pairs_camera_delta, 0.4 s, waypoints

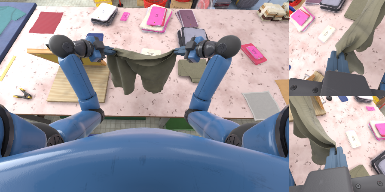R 167 -222 590, -54 -24 81, 36 -93 -4, 3. L -164 -224 591, 54 -24 81, 35 94 4, 4. Base. Head 0 66. Camera 984, 1 -41 -91

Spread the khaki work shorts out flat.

R: position x=+9 y=+1 z=+1 rotation rx=+0.0 ry=-0.5 rz=+0.1 grip=-2 | L: position x=+8 y=+0 z=-1 rotation rx=+0.1 ry=-0.3 rz=+0.2 grip=+1 | base forward=+0 left=+12 turn_left=-0.1
